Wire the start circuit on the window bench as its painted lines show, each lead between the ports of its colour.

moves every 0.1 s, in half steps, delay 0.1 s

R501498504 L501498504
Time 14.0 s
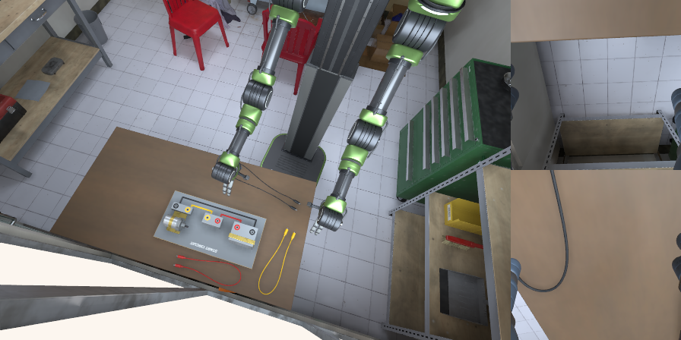C565 R485788371500600500459500409126t500425646i512574647m488574647e512702429 L586788325500600500541500591126t500575645i512426647m488426647e612702384

hold
hold
R501496502 L501496502
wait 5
R504498501500500502500t500501500i500499500m500499500 L504498501498498500500t500499500i500501500m500501500
R508494483494504509500t500509500i500491500m500491500 L515498489492490500500t500491500i500509500m500509500
R515490463490510516500t500512500i500488500m500488500 L529498472485478501500t500488500i500512500m500512500
R524476434481516526500t500511499i500489499m500489499 L548494454479464501500t500489500i500511500m500511500
R534462411476524533500t500510499i500490499m500490499 L564492441473454500500t500489500i500511500m500511500
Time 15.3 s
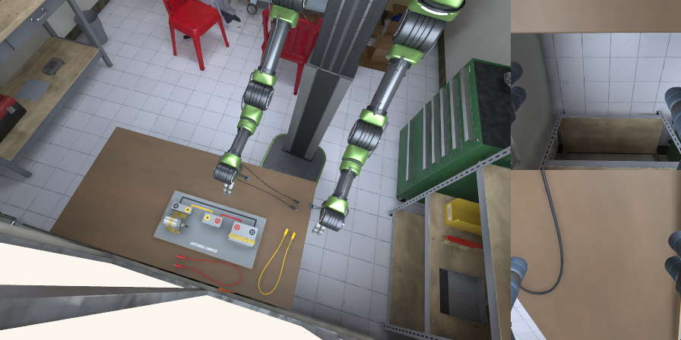C565 R486787366494600496456494411111t500435646i512563647m488563647e515702428 L589788322500600495533505594111t500565646i512436647m488436647e616704385

R542446395469530536500t500511500i500489500m500489500 L576486432471446499500t500489500i500511500m500511500
R550432389465534533500t500512500i500488500m500488500 L584480432469444499500t500489500i500511500m500511500
R557420392463538526500t500512500i500488500m500488500 L590472433471442499500t500489500i500511500m500511500
R564412398462540522500t500512500i500488500m500488500 L593468438471440499500t500489496i500511495m500511495
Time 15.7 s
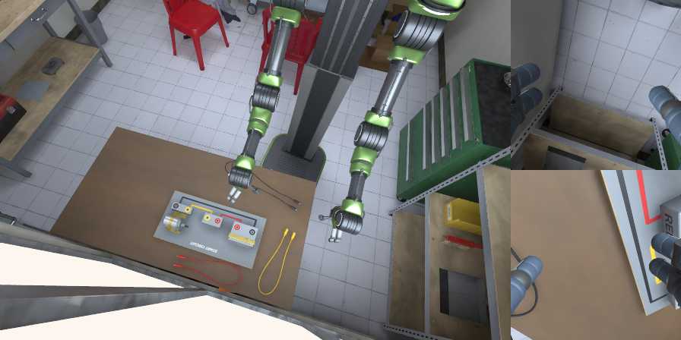C565 R494778347471594482444468424083t500449645i512550647m488550647e523702426 L603786309505597478501522598085t500552646i512449647m488449647e624707386

R568404407461542515500t500512500i500488500m500488500 L596462443473438502500t500489492i500511491m500511491
R572400416461542509500t500512500i500488500m500488500 L599458448473438502500t500487485i500513485m500513485
R576396426462542503500t500512500i500488500m500488500 L603452455475438500500t500488487i500512488m500512488
R578394434466542498500t500512500i500488500m500488500 L606448460477438501500t500489492i500511493m500511493
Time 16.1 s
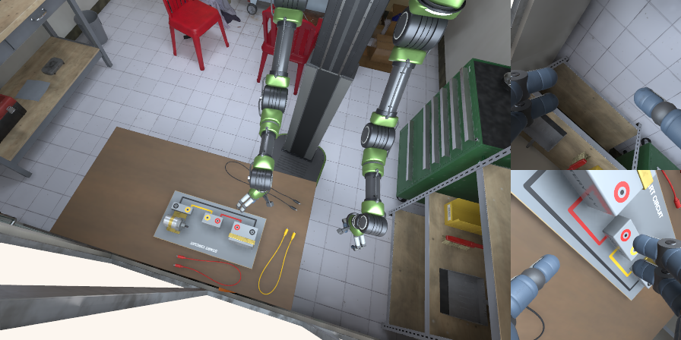C565 R506760329456585470431447451054t500464646i512535647m488535647e531701423 L621779298516593466465537586052t500536635i512466635m488466635e632710387

R582390442467544492500t500512500i500488500m500488500 L607442464479438501500t500490497i500510498m500510498
R584388450468544486500t500505499i500497499m500497499 L610438469481438502500t500494499i500506499m500506499
R588386458469542482500t500518494i500486496m500486496 L611434475481438502500t500495500i500505500m500505500
R590386466470540478500t500503500i500498500m500498500 L612430480483436504500t500497499i500502499m500502499
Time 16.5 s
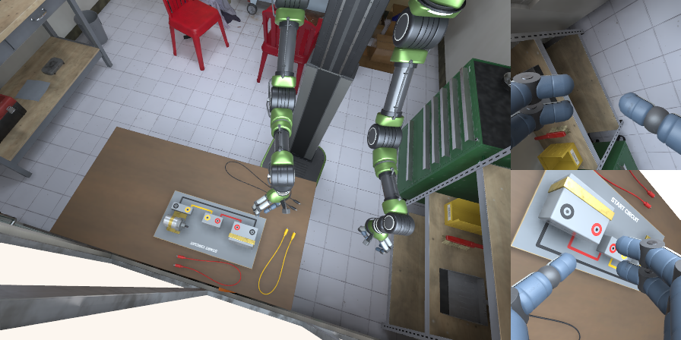C565 R521740318451581466419444483031t500476645i512524646m488524646e537698419 L641769291529589464435546561031t500525630i512477631m488477631e639710388

R592384475473540475500t500514495i500488497m500488497 L614426486483436504500t500488494i500509497m500509497
R595384482476538472500t500495503i500501502m500501502 L615422491485436504500t500496498i500503499m500503499
R597386489479536468500t500507498i500494499m500494499 L613420499486436505500t500490495i500508497m500508497
R598388493479534466500t500493503i500504502m500504502 L613416502486436507500t500504504i500498502m500498502
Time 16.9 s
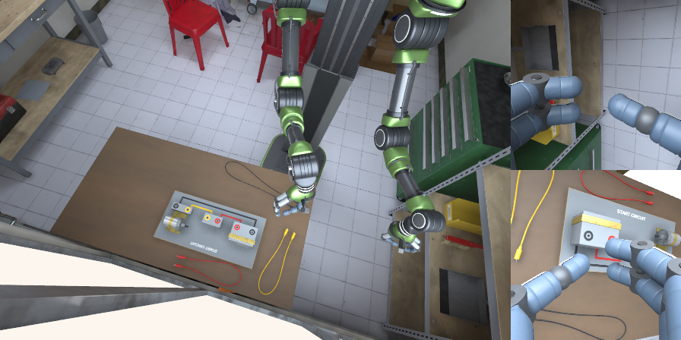C565 R538720313456582465411457512015t500484643i512517645m488517645e544694416 L662756288540586469416548525018t500517626i512482629m488482629e647709387

R597390501482532463500 L611414510486436507500t500505504i500497502m500497502
R595392506484528463500 L610412514487436509500
R582408510488522466500 L608410522487436509500
R565428512492516473500 L605408525487436511500t500501500
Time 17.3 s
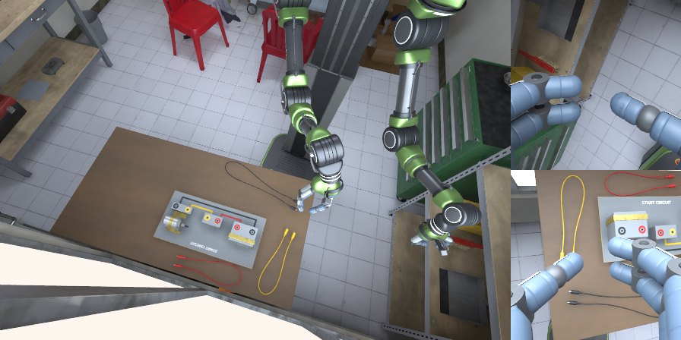C565 R556700312468587463408480533022t500480645i512519646m488519646e549690414 L683741289546587480411543486023t500521630i512481630m488481630e655707385

R539456509496510483500 L600410530489438512500
L593412533489440512500
L579424531489448510500
L563436528492458508500
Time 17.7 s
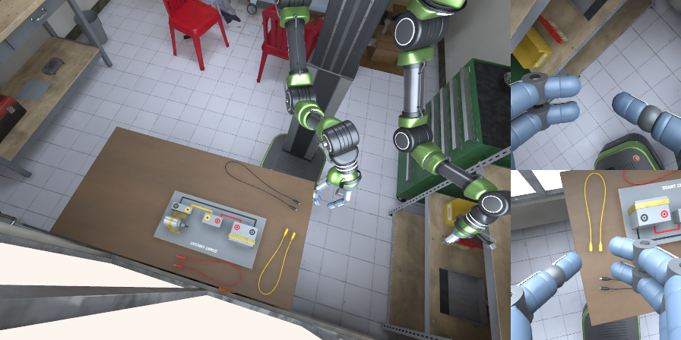C565 R564693313474589462409490539023t500479645i512519646m488519646e551689413 L701725295544589491421535450024t500521630i512480630m488480630e663703383

L538460520495474505500
hold
hold
hold
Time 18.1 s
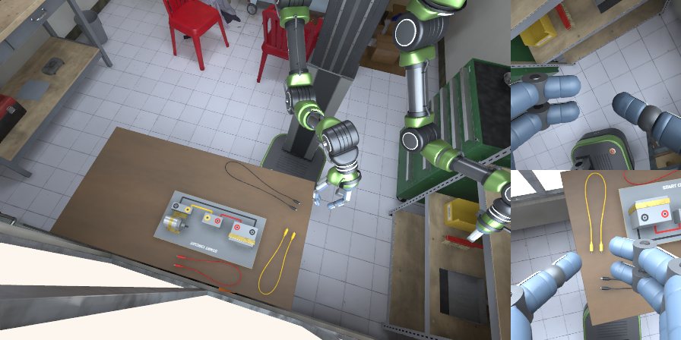C565 R563693313474589462409490539023t500479645i512519646m488519646e550689413 L707719297543590495428530437024t500521630i512480630m488480630e666702383

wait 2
R499498506 L497496505
R498496508 L496496507
hold
L499496506
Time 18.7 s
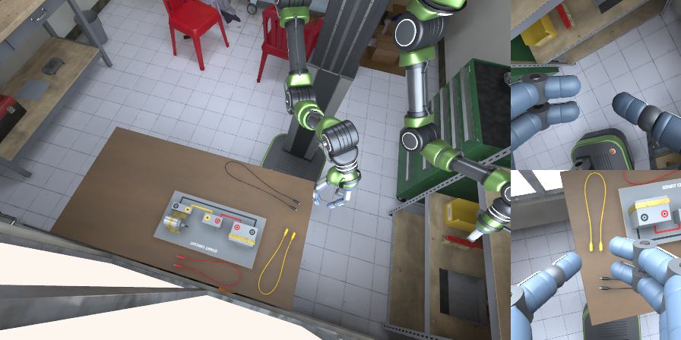C565 R563693313474589462409490539023t500479645i512519646m488519646e550689413 L707719298543590495428531438024t500521630i512480630m488480630e666702383

L499496504
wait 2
B501498499
B503492497
B507483493
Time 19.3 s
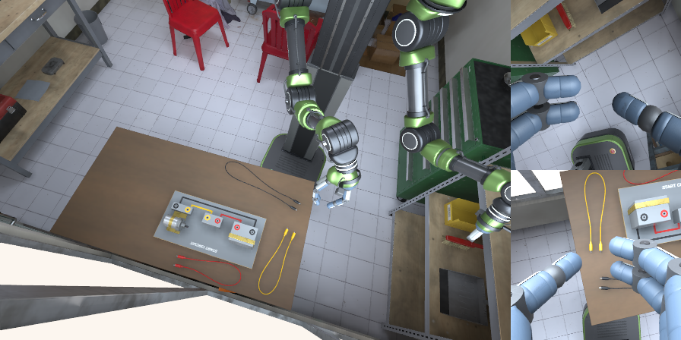C565 R563693313474589463409490539023t500479645i512519646m488519646e549689413 L707719298543590495428530438024t500521630i512480630m488480630e664702383

B511474488
B514464484
B517456481
B520449478
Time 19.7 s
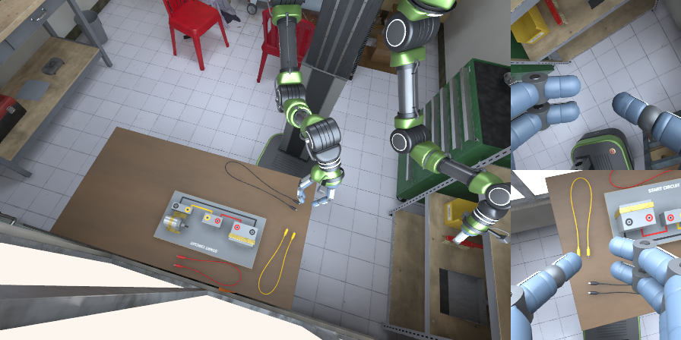C565 R543693315472589464410490543023t500479645i512519646m488519646e530689417 L686719294542590493426530441024t500521630i512480630m488480630e643702381

B522444476
B523440474
B523438473
B524437472
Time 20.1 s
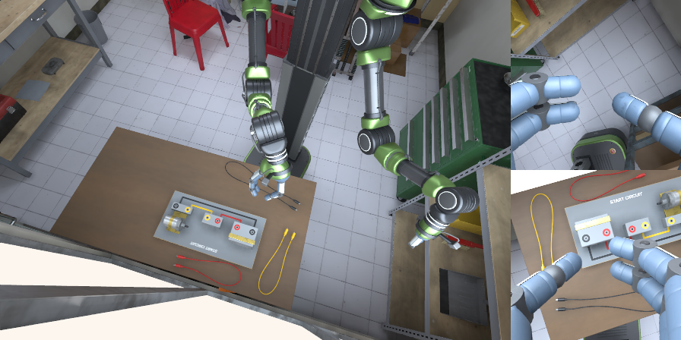C565 R503693322470589466414490549023t500479645i512519646m488519646e498689424 L644719290542590490421531446024t500521630i512480630m488480630e608702380

B524436472
B524438472
B522441474
B521446476
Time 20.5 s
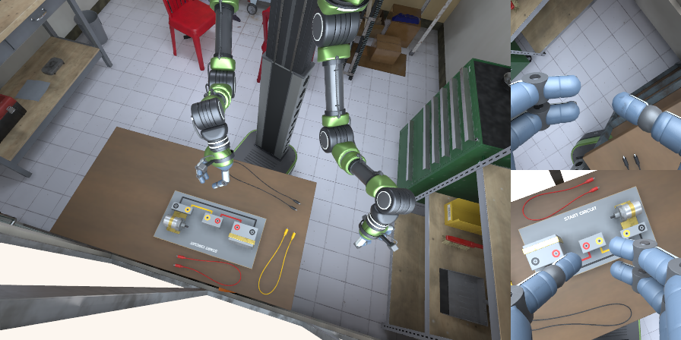C565 R461693333467589468418490556023t500479645i512519646m488519646e465689434 L599718289541590487417531453024t500521630i512480630m488480630e571702381

B519452479
B516459482
B513467485
B510476489
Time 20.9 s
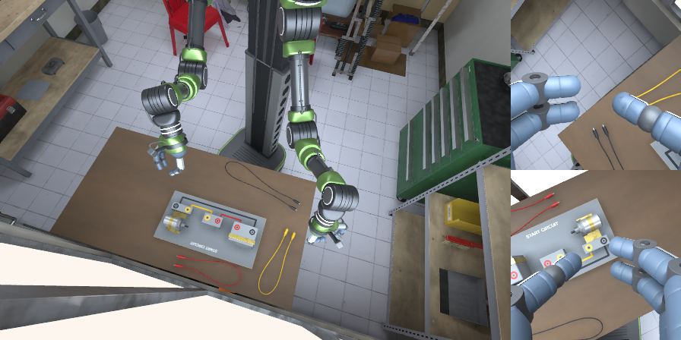C565 R430693343466589470422490561023t500479645i512519646m488519646e443689443 L565718291540590484415531458024t500521630i512480630m488480630e546702384

B506486494
B502494497
B504495497
B509489494
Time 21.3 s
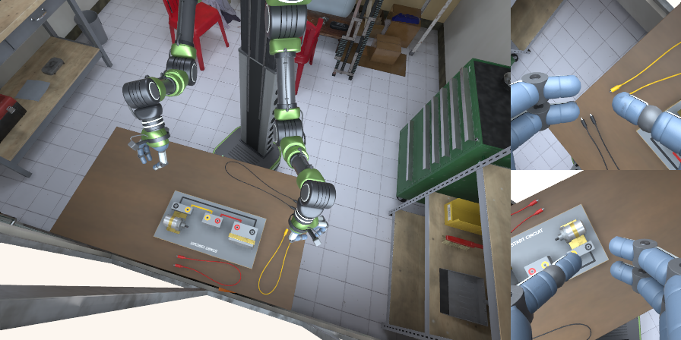C565 R422693346465589471423490563023t500479645i512519646m488519646e437689445 L556718292540590483414531460024t500521630i512480630m488480630e539702385

B515480490
B521471486
B527464482
B531457478
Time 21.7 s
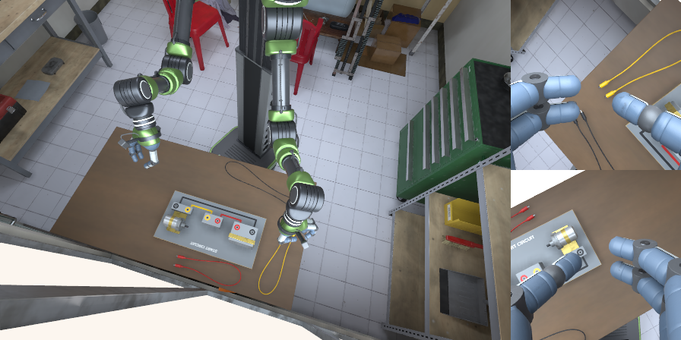C565 R407693349463589472425489565023t500479645i512519646m488519646e420689449 L539719290539590482412530463024t500521630i512480630m488480630e520702384

B534452476
B537449474
B539447473
B540446472
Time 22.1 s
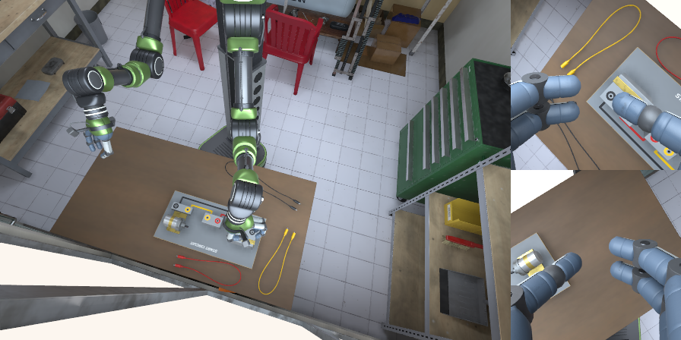C565 R368693359462589475430490571023t500479645i512519646m488519646e390689458 L495719291538590479410531469024t500521630i512480630m488480630e485702386

B540445472
B539446472
B537447473
B535451475
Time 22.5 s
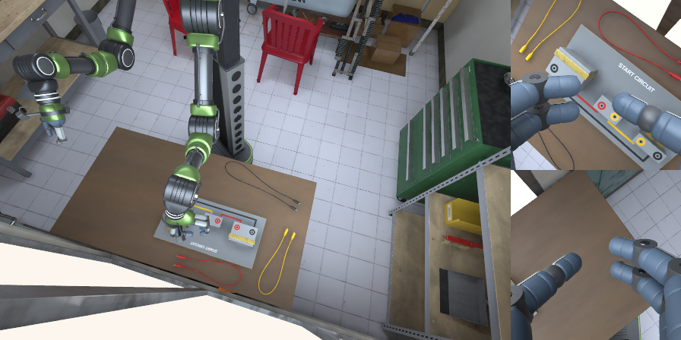C565 R327693373460589478436490576023t500479645i512519646m488519646e358689470 L449719294536590476408531477024t500521630i512480630m488480630e446702390

B532456477
B528463480
B523469484
B518476488
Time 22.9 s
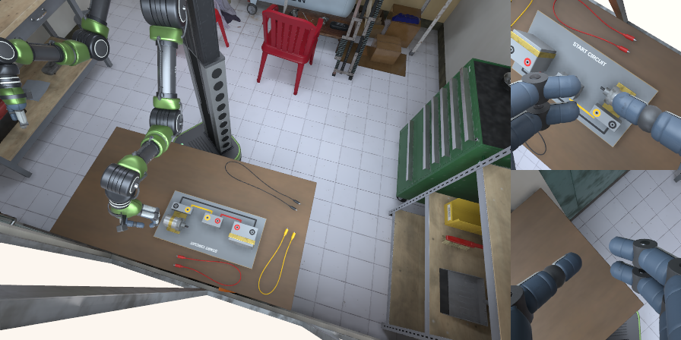C565 R297693387459589481441490580023t500479645i512519646m488519646e336689480 L413718301535590474406531483024t500521630i512480630m488480630e419702395

B512484492
B506493496
hold
hold
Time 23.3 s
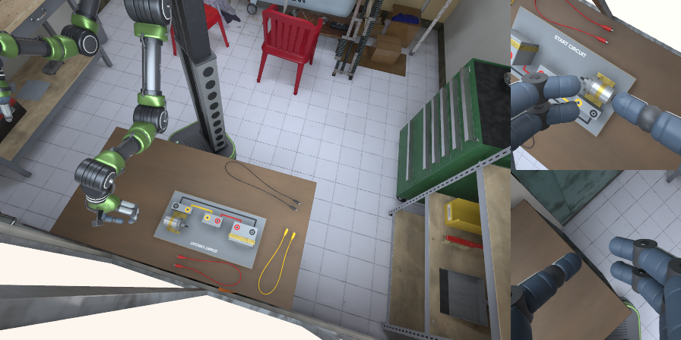C565 R287693392459589482443490582023t500479645i512519646m488519646e330689483 L401718303534590473406531485024t500521630i512480630m488480630e412702397

hold
hold
hold
hold
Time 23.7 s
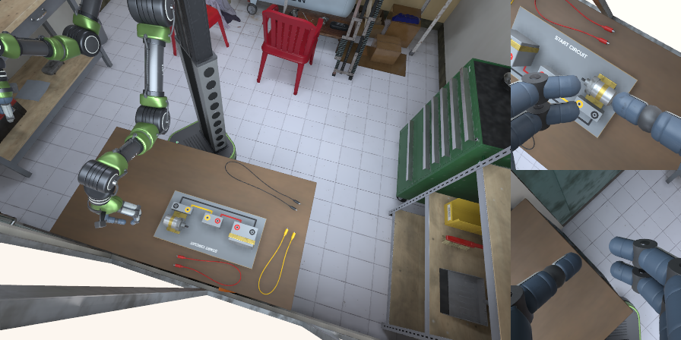C565 R289693391458589482443490582023t500479645i512519646m488519646e330689483 L403719302533590473406530485024t500521630i512480630m488480630e412702397

hold
hold
hold
hold
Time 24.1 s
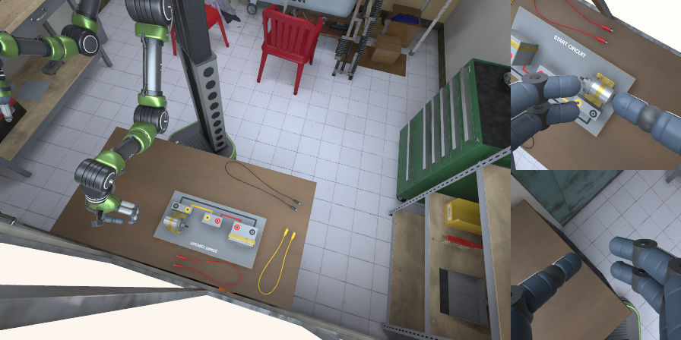C565 R288693392458589482443490582023t500479645i512519646m488519646e330689483 L402719303534590473406531485024t500521630i512480630m488480630e412702397

hold
hold
R499502506 L499500506
R499510506e499508498 L499508504e499508498
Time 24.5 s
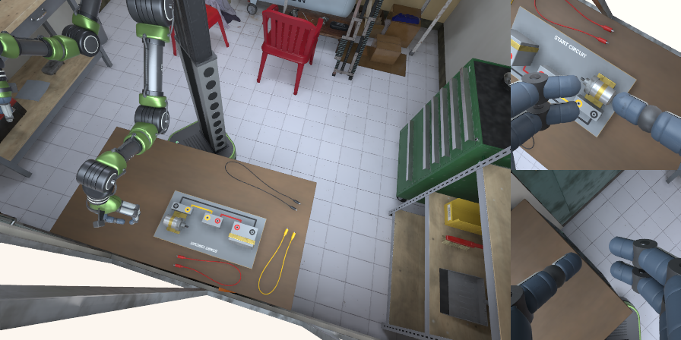C565 R288693391458589482443490582023t500479645i512519646m488519646e330689483 L402719302534590473406531485024t500521630i512480630m488480630e412702397

R501520504e499520498 L501520504e499520498
R503532503e499532496 L501532502e499532496
R503542503e499540498 L501542502e499542498
R501554502e500548500 L501552502e498548500
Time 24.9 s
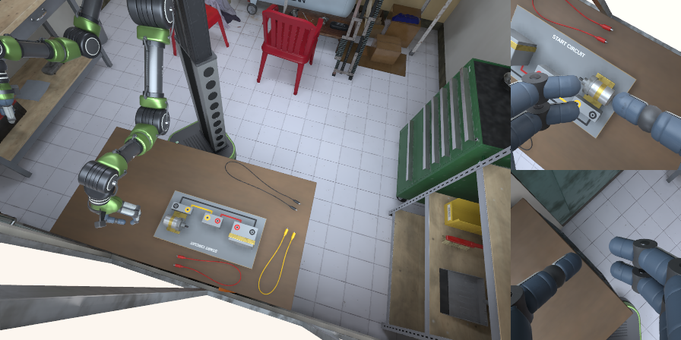C565 R288698392458589482443490582023t500479645i512519646m488519646e330695483 L402723303534590473406531485024t500521630i512480630m488480630e412707397

R499560504e500552502 L501558504e500552502
R499556504e500550500 L501554504e500550500
R501550504e499548498 L501550504e499548498
R501550504e499548498 L501550504e499548498
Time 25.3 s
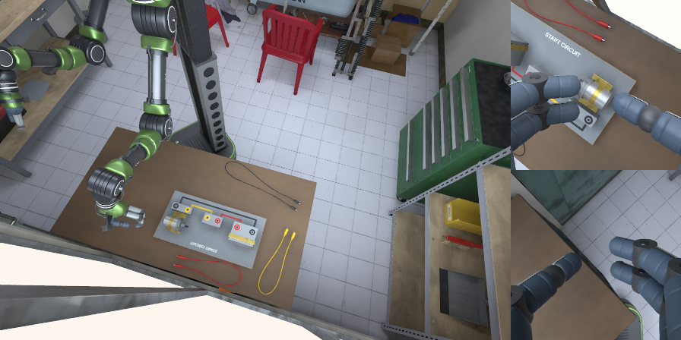C565 R288708391458589482443490582023t500479645i512519646m488519646e330704484 L402734302534590473406531485024t500521630i512480630m488480630e412717397

R501548504e499546498 L501548504e499548498
R501548504e499546498 L501548502e499546498
R501544504e499544498 L500544502e499544496
R501546504e499546498 L499546504e499546498
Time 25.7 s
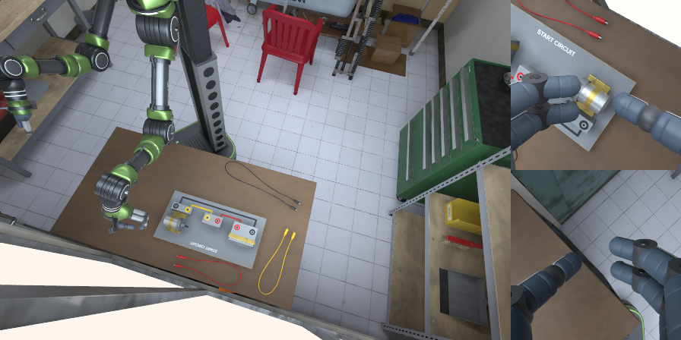C565 R288717392458589482443490582023t500479645i512519646m488519646e330713484 L402743302534590473406531485024t500521630i512480630m488480630e412726397

R501546504e499546498 L499544504e499546498
R501548504e499546498 L501546504e499548498
R501548504e499546498 L501546502e499548498
R501550502e499546498 L501548502e499548498
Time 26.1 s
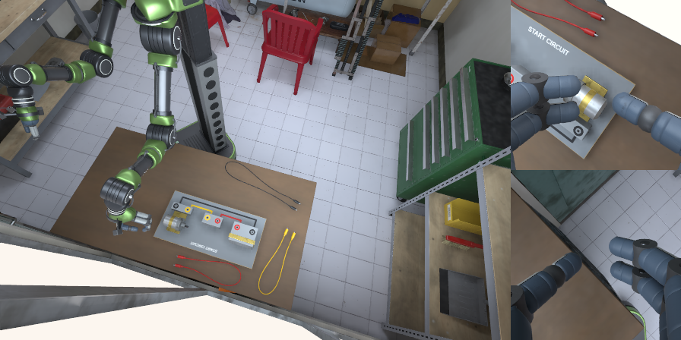C565 R288726392458589482443490582023t500479645i512519646m488519646e330722484 L402752302534590473406531485024t500521630i512480630m488480630e412735397

R501548502e499546498 L501548504e499548498
R501546502e499546498 L501546504e499548498
R501548504e499546498 L501548504e499548498
R501546504e499546498 L501544502e499546498
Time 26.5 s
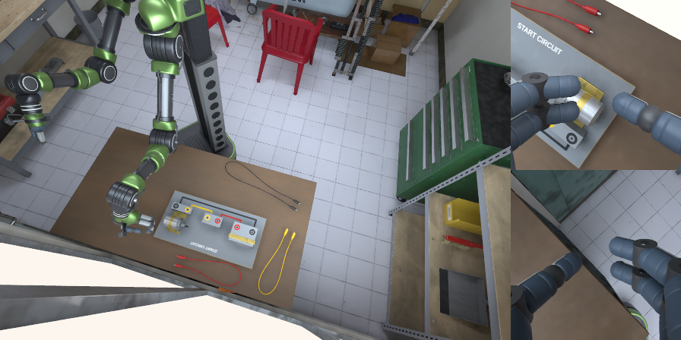C565 R288735392458589482443490582023t500479645i512519646m488519646e330731484 L402761303534590473406531485024t500521630i512480630m488480630e412744397

R499546504e499546498 L500546502e499546498
R499546504e499546498 L500546502e499546498
R499546504e499546498 L499546504e499546498
R501542502e499544496 L501540504e499544496
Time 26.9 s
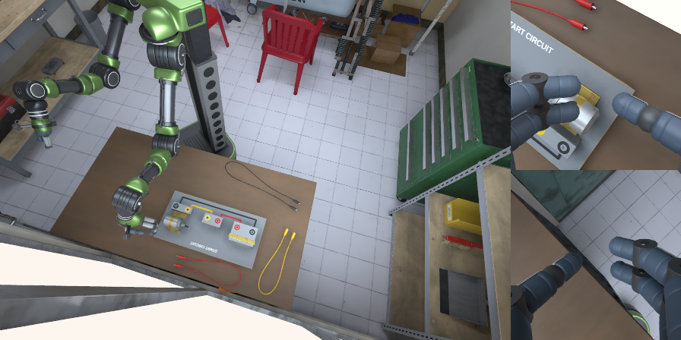C565 R288744392458589482443490582023t500479645i512519646m488519646e330740484 L402770302534590473406531485024t500521630i512480630m488480630e412753397

R501532502e498538493 L501530504e498540493
R501520502e497524495 L501518502e499526494
hold
R501500504
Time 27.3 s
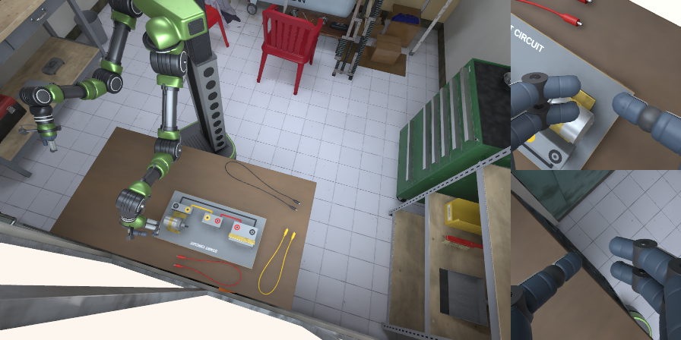C565 R288750391458589482443490582023t500479645i512519646m488519646e330746483 L402775302534590473406531485024t500521630i512480630m488480630e412759397

hold
hold
hold
L518496502501490502500
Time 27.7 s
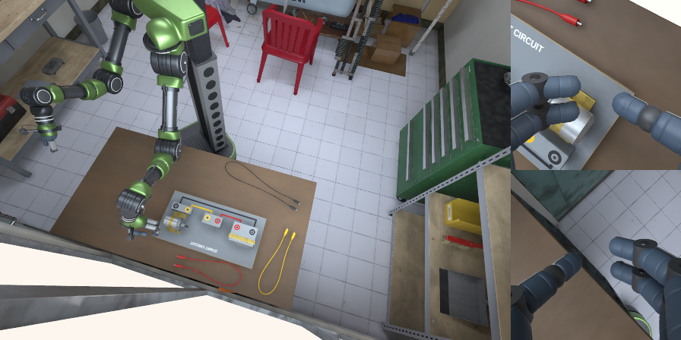C565 R288750392458589482443490582023t500479645i512519646m488519646e330746483 L402775303534590473406531485024t500521630i512480630m488480630e412759397

L537492501505478505500
L556490499508464510500
L564492497509454513500
L567494494509448514500
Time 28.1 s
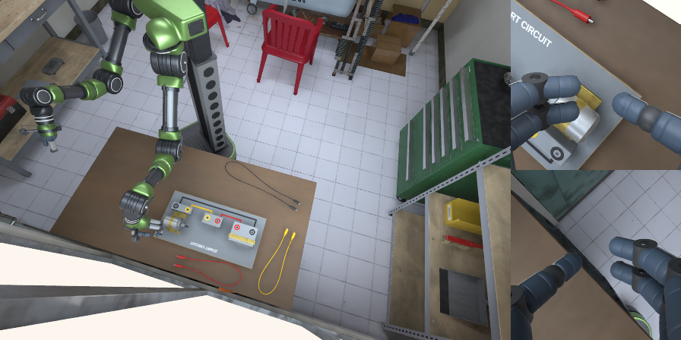C565 R288750392458589482443490582023t500479645i512519646m488519646e330746483 L409775302533592481408528472024t500521630i512480630m488480630e415757394

L566496489506444516500
L561502488506442516500
L555508485504442517500
L548514479502442517500
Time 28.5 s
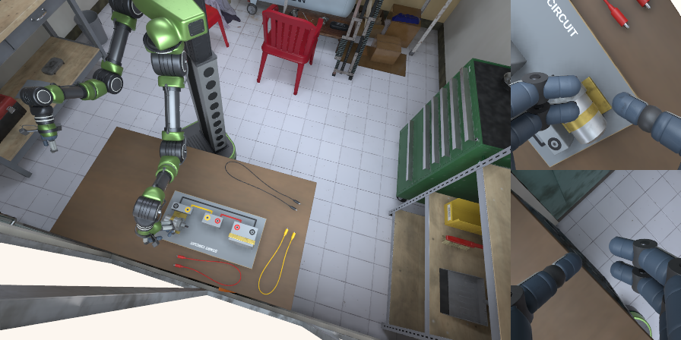C565 R288750392458589482443490582023t500479645i512519646m488519646e330746483 L420775300528596497421521443024t500521630i512480630m488480630e421753391

L541524473500442518500
L533532465495444519500
L530542462493444519500
L524548459491446519500
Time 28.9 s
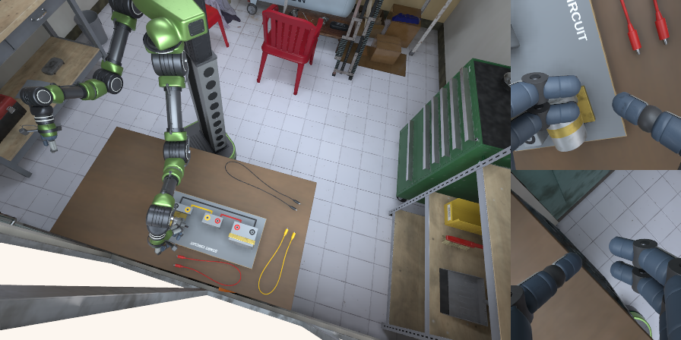C565 R288750392458589482443490582023t500479645i512519646m488519646e330746483 L427780295516599505445513418024t500521630i512480630m488480630e425750388

L519552455489448518500
L514552458488454518500
L511548464488462514500
L507530479492476508500
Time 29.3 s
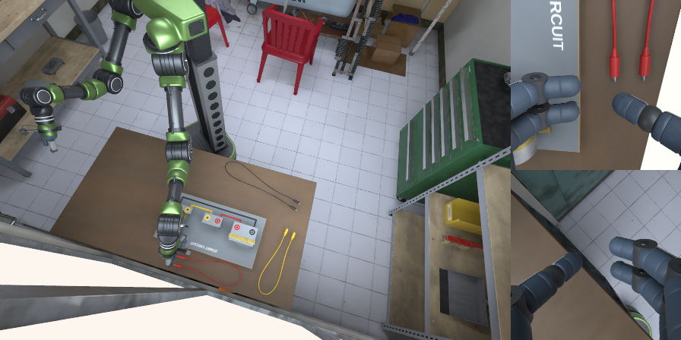C565 R288750392458589482443490582023t500479645i512519646m488519646e330746483 L430790286503600503472503404024t500521630i512480630m488480630e428748387

L504512493
hold
hold
hold
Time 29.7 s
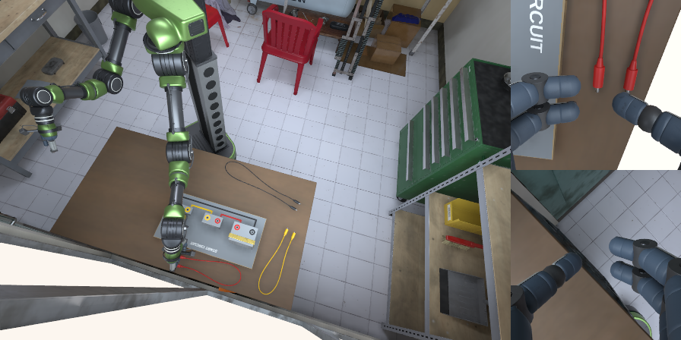C565 R288750392458589482443490582023t500479645i512519646m488519646e330746483 L431793284500600500480500402024t500521630i512480630m488480630e428748387

L495538497498502500500t500498500i500501500m500501500
L492576492498506501500t500494497i500504498m500504498
L491588494t500498499i500502500m500502500
L496568499t500494497i500505498m500505498
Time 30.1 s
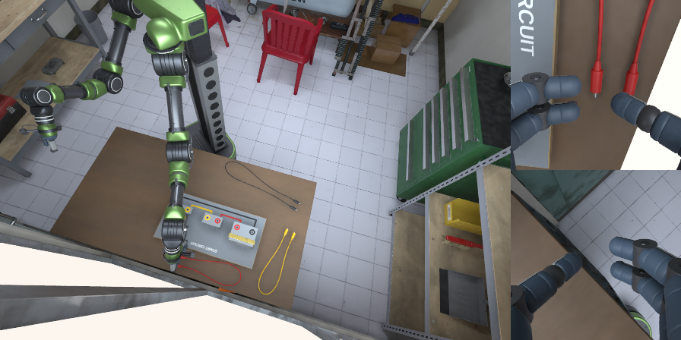C565 R288750392458589482443490582023t500479645i512519646m488519646e330746483 L430801283500600500477500403018t500518628i512482630m488482630e428747387

L500542502t500499500i500501500m500501500
L501526504t500495498i500504499m500504499
L501514504t500503502i500498501m500498501
L499510504
